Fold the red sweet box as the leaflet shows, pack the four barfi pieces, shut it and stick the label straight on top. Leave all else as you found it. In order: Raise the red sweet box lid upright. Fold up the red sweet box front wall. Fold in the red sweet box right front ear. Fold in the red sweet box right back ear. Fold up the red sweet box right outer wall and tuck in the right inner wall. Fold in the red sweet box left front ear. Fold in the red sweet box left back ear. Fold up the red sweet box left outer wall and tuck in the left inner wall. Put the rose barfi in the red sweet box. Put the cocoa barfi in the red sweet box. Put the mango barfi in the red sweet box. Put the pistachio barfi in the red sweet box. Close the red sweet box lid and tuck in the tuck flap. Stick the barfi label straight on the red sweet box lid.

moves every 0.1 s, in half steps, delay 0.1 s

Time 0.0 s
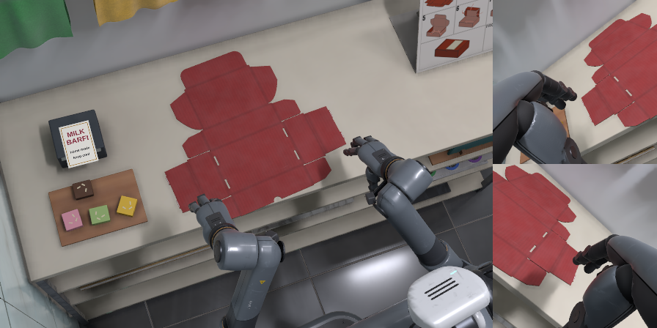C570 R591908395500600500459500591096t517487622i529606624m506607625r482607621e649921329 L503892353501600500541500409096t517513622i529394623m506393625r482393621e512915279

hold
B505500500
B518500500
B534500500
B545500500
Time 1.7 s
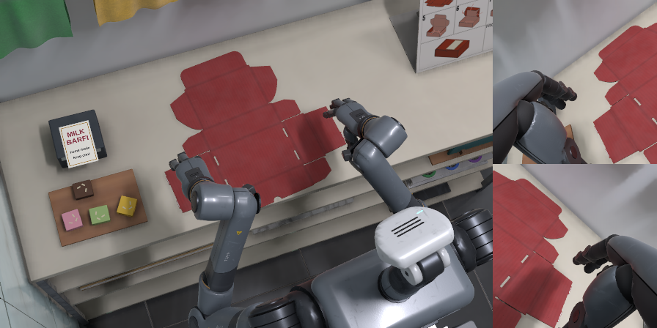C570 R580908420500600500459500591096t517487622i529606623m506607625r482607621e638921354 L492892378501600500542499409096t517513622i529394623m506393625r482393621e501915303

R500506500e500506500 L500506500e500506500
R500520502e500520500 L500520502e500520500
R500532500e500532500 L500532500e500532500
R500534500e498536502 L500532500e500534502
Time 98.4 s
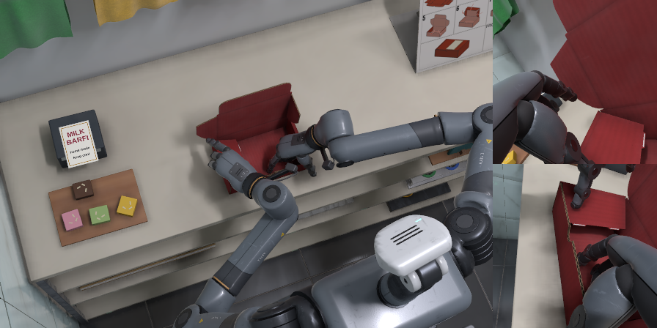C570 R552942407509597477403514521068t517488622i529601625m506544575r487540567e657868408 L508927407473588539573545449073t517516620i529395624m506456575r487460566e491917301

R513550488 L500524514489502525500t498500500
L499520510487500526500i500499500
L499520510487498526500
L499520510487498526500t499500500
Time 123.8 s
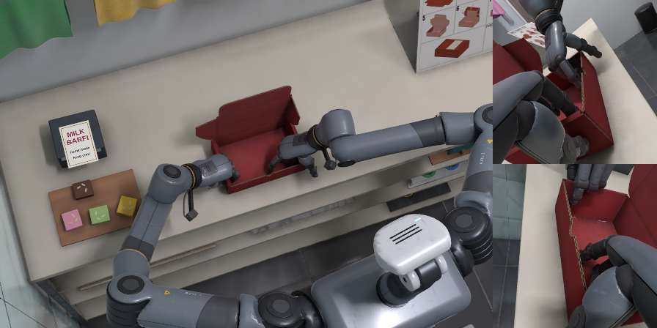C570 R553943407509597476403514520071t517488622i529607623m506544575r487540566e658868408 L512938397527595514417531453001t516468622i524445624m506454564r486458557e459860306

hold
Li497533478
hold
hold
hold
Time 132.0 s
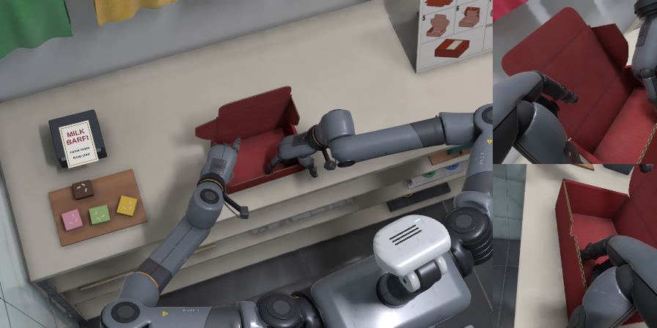C570 R552943407509597476403514520072t517488622i529607623m506544575r487540566e658868408 L511918402509593537481538409068t516512622i529398625m506457575r487460566e459849293

L486504520506464499500
L486506516504464500500
L486506514504464500500
L485504512504464500500
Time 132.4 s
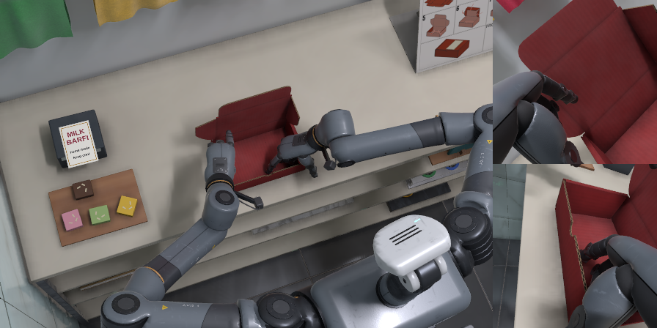C570 R552943407509597476403514520072t517488622i529607623m506544575r487540566e658868408 L509918405500591541503541409068t516512622i529398625m506457575r487460566e458853297

L487504510504464500500
L487508510504464500500
L487508508504464500500
L487506508504462500500
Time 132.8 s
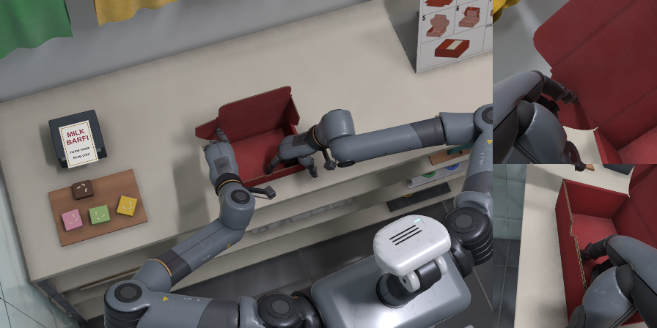C570 R552943407509597476403514520072t517488622i529607623m506544575r487540566e658868408 L506918406488590542531544416068t516512622i529398625m506457575r487460566e459858304

L487506508506462499500
L487508506504464500500i501495498
L488508503504466500500i501494498
L493506505502478500500i501493498
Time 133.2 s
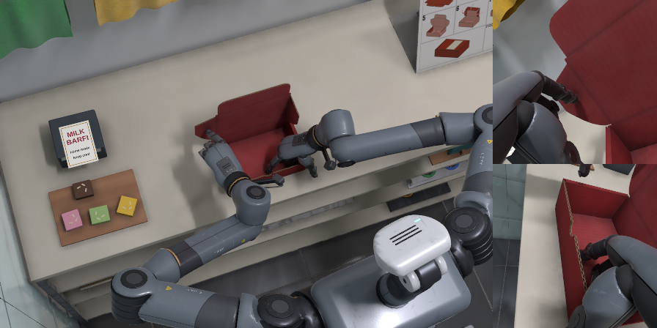C570 R552943407509597476403514520072t517488622i529607623m506544575r487540566e658868408 L503919406477588540553546429068t516512622i529399625m506457575r487460566e461866312

hold
Li500496498
hold
hold
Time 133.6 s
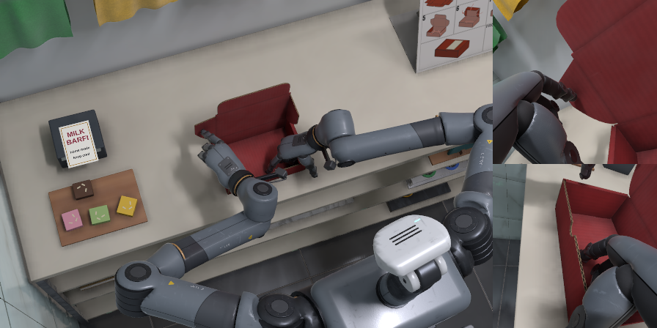C570 R552943407509597476403514520072t517488622i529607623m506544575r487540566e658868408 L502919406473588539560547435070t516512622i529395624m506457575r487460566e462868315

hold
Le503528488
L499504506i501495498e507558475
Le513568472
Li500496498e517568470
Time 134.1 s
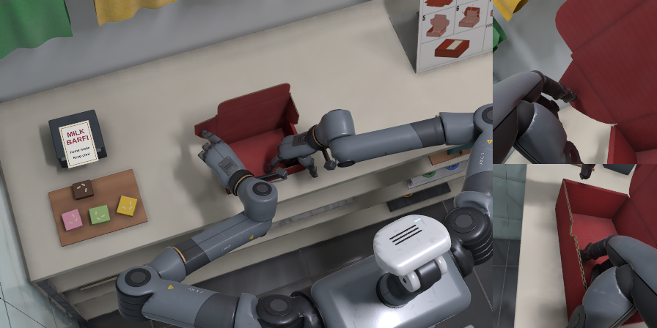C570 R552943407509597476403514520072t517488622i529607623m506544575r487540566e658868408 L503919406473588539559547435069t516512622i529396624m506457575r487460566e463874312

L497506506e521570469
Le525570471
L498506504e533572472
L498506504i500498499e539572471
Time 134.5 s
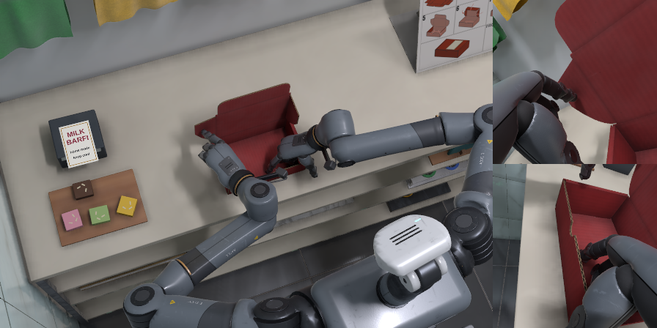C570 R552943407509597476403513520072t517488622i529607623m506544575r487540566e658868408 L503919406473588539560547435070t516512622i529396624m506457575r487460566e467889306

L499506506500502500500i500499499e545572473
Le546562476
hold
hold
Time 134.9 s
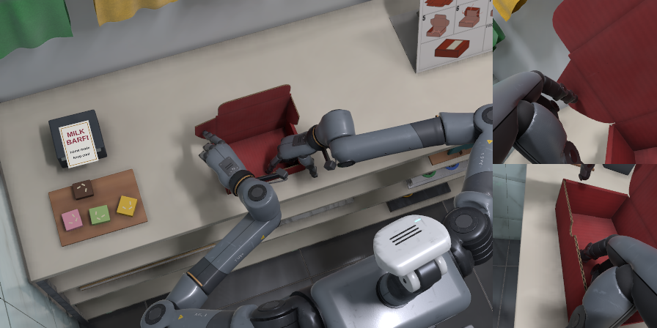C570 R552943407509597476403514520072t517488622i529607623m506544575r487540566e658868408 L503919406473588539559547435068t516512622i529398625m506457575r487460566e477904300

L495506505
hold
hold
hold
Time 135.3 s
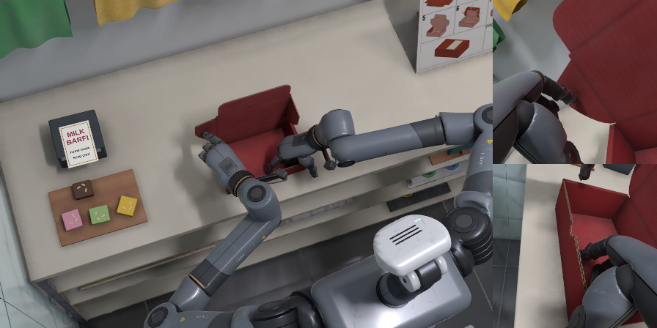C570 R552943407509597476403514520072t517488622i529607623m506544575r487540566e658868408 L502919406473588540559547435068t516512622i529399625m506457575r487460566e477905300

L499504506498500500500
hold
hold
hold
L493484505
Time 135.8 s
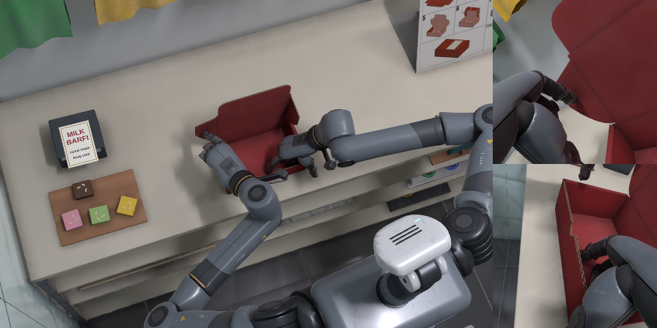C570 R552943407509597476403514520072t517488622i529607623m506544575r487540566e658868408 L503919406473588539559547435068t516512622i529399625m506457575r487460566e477905300

L486466502500500496500
L480480498498506486500
L473504495497514474500
Rr500500501 L467516492496518468500
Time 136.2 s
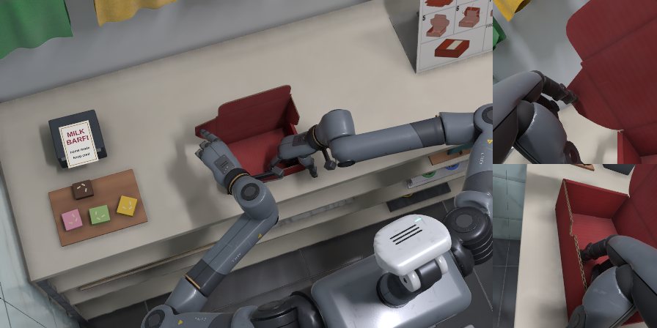C570 R552943407509597476403513520072t517488622i529607623m506544575r487540566e658868408 L500914405481590539560543432068t516512622i529399625m506457575r487460566e476903298

L467516492498518468500
L469518494498518468500
L469518496498518466500
L468518498498518466500
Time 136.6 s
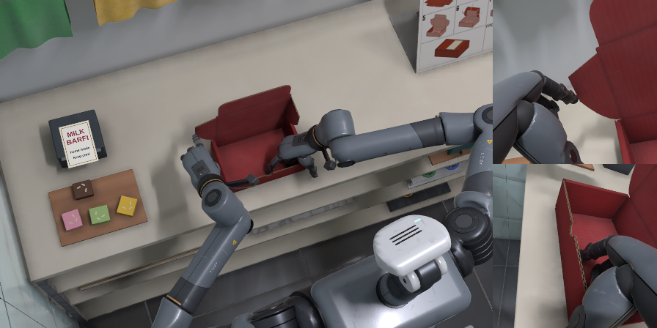C570 R552943407509597476403514520072t517488622i529607623m506544575r487540567e658868408 L495917403508592539558527423068t516512622i529399625m506457575r487460566e472897284

L468518500498518468500
L473512513496516468500
L477504527496516468500
L480500535498518468500
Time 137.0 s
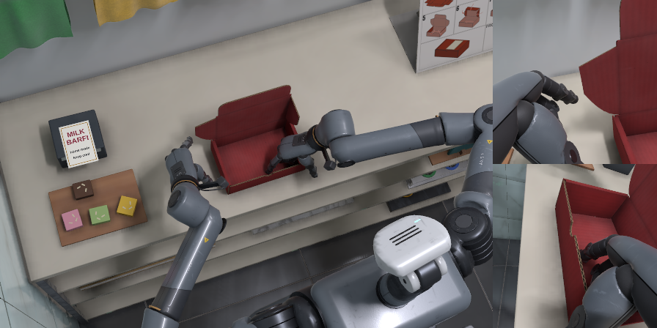C570 R552943407509597476403514520072t517488622i529607623m506544575r487540567e658868408 L491919403535587534552512416068t516512622i529399625m506457575r487460566e468890278

L488500534498516470500
L511500527498510480500
L534504516
L534504498498498502500
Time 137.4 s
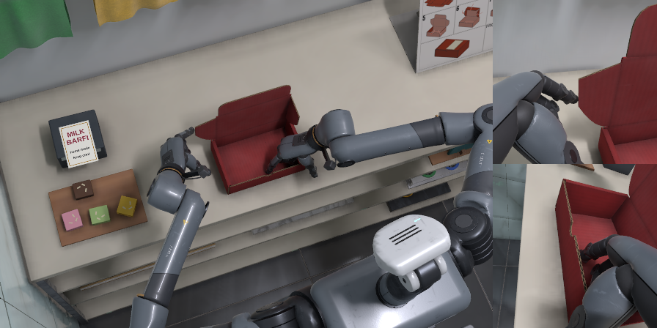C570 R552943407509597476403514520072t517488622i529607623m506544575r487540567e658868408 L492918408553580529545503411068t516512622i529399625m506457575r487460566e465884283

L524504481497498508500
L523506469498498518500i500496498
L530506464500498530500i500495498
L541504469498502534500
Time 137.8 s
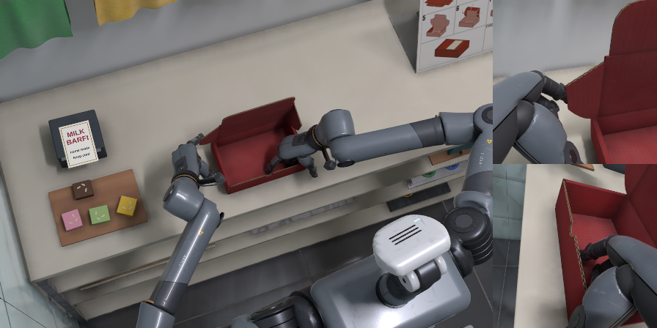C570 R552943407509597476403514520071t517488622i529607623m506544575r487540567e658868408 L497919404547584529546505411069t516512622i529397625m506457575r487460566e466887280

L548502478500506534500i501495498
L549504492500510534500
L545506507502516532500e500512530
L537504524503522528500e495504539
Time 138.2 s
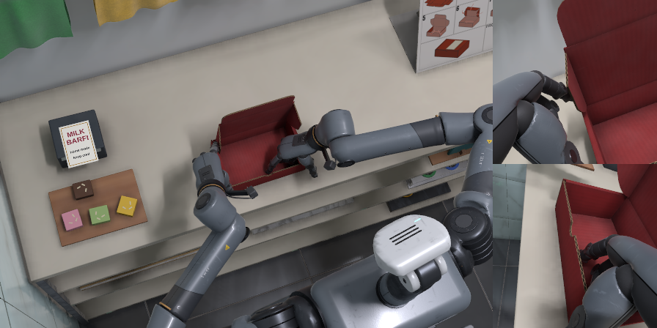C570 R552943407509597476403514520071t517488622i529607623m506544575r487540567e658868408 L507919398522593528539518410070t516512622i529394624m506457575r487460566e468890279

L528502535503526526500
L516502546501528522500
L502504552500528518500
L494506551501524512500
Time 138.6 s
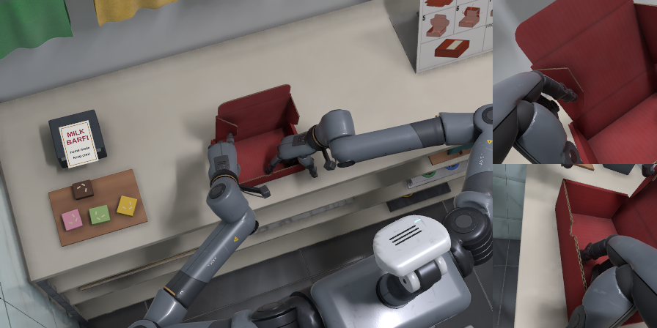C570 R552943407509597476403514520072t517488622i529607623m506544575r487540567e658868408 L512919405510596528518526405069t516512622i529396624m506457575r487460566e467890289

L491506545501520506500i501495498
L491506529
L493504509498504500500i501494497
L494502470496504500500i501493497
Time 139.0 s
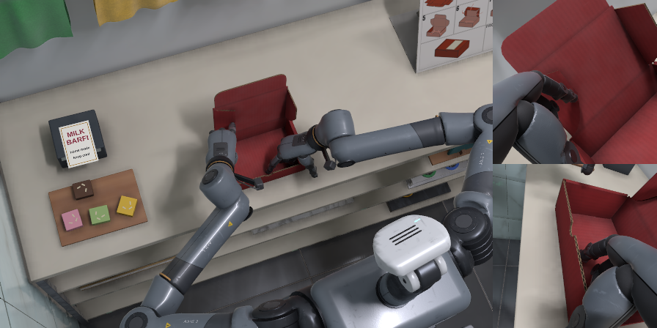C570 R552943407509597476403514520072t517488622i529607623m506544575r487540567e658868408 L511919411509596527505527404069t516512622i529396624m506457575r487460566e466888295

L491500437490508499500
L483500425482516500500
L478500434478520501500
L484502464484514500500i500497498
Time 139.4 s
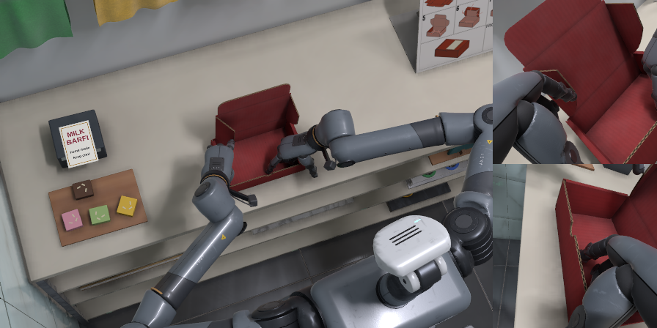C570 R552943407509597477403514520072t517488622i529607623m506544575r487540567e658868408 L509919397510598518496519402070t516512622i529394624m506457575r487460566e462878286

L493502493492506499500i500499500
Li500500501
hold
hold
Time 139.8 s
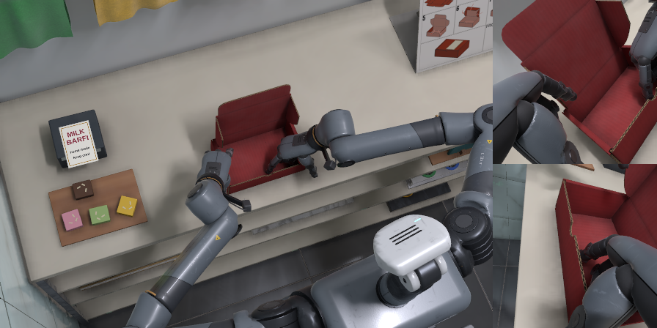C570 R552943407509597476403514520072t517488622i529607623m506544575r487540567e658868408 L508918394511599513492514401070t516512622i529395624m506457575r487460566e461870283

hold
hold
hold
R510532497 L471524493498494500500t501490502i500503501
R504520500 L444538483496488502500t500484502i499509501
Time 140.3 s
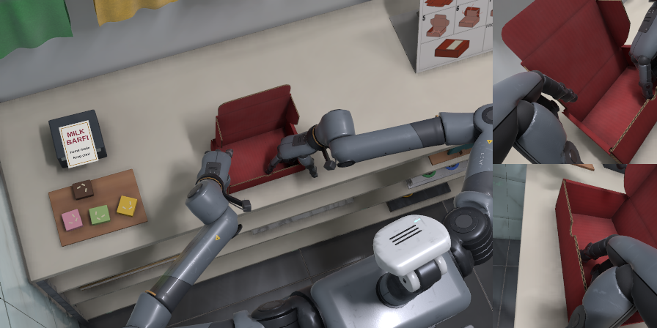C570 R552943407509597476403514520072t517488622i529607623m506544575r487540567e658868408 L508919394511599513492513401069t516512622i529396624m506457575r487460566e461870283

R498508500 L419528477498486502500t500485502i499511501e503458459
R498498500498500480500 L407510479498486502500t500494500i499510499e502436464
R502488500t499500500e477480511 L401502478498486502500t500496500
R504476500 L401500478498486502500i500498499
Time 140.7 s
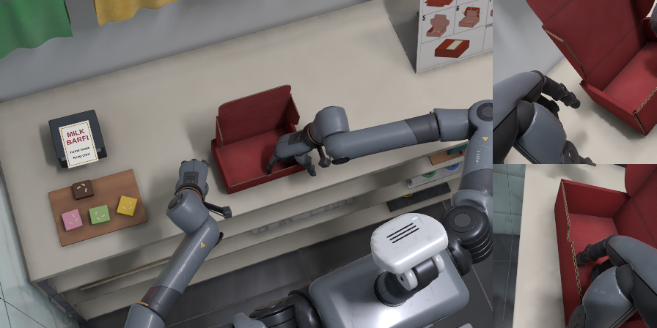C570 R551941407515596475404520520068t518487622i528599625m506544575r487540567e655867409 L492924389508599512501512401048t517497624i528409626m506457575r487460566e461862275

R504442504502504496500i500502500 L398500476498486502500t501488500i500506501m500500499r500500499
R509416509504510502500i501512498 L398500476498486502500t500499500i500503500m500499500r500500501
R526418519506512503500i501513497 L398500474498486502500
R548436533506510503500i501510497 L400500476496486504500m500500501r500500501
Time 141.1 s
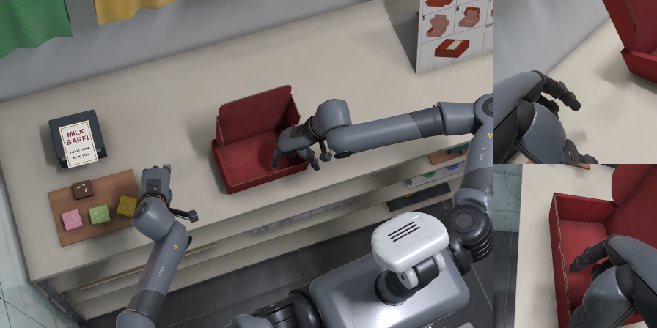C570 R553930408516596475405522524066t517487622i528596626m506544575r487540567e656860409 L470924384506599511512510401039t517490624i527413626m506456574r487460566e463848270

R565464543504510504500 L401502478496486504500i500499500
R578486549504510504500 L401504478498486502500
R588496544504512504500 L398510476498486502500
R592496531505512505500 L400516476498484504500
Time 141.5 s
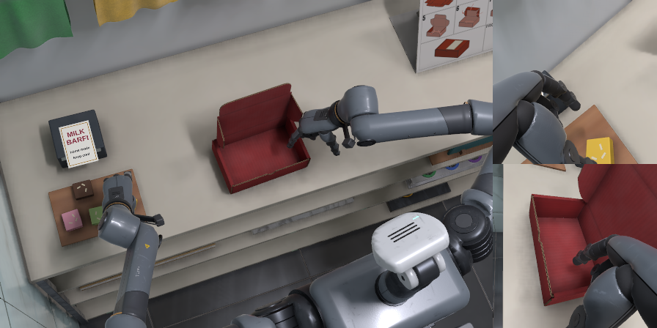C570 R566920417511597479407518532071t517487622i529605623m506544575r487540567e670852402 L447925379503599510522509403044t517495624i527412625m506456575r487460567e464843269

R594498527507510505500 L402524475496484504500
R588498526506510503500 L402528475496486504500
R554500516 L403534477498486502500
R517502506 L411536480498486502500
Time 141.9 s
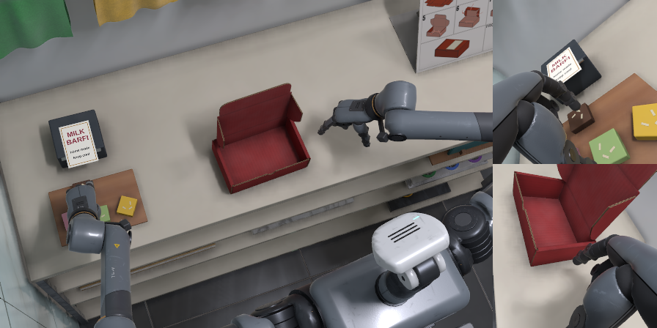C570 R586919423506598483410512541071t517488622i529606623m506544575r487540567e685844389 L426930374500600508532507406044t517495624i527412625m506456575r487460567e463847271

R500502502 L444524488
hold
hold
hold
